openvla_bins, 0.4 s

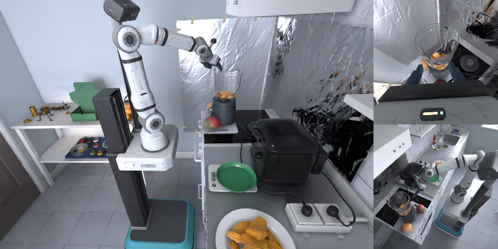R 175 -343 1162, 48 25 84, 77 33 -54, 66. Base. Camera 736, -5 -85 -52

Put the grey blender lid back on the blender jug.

148 208 124 134 162 165 164 128 128 128
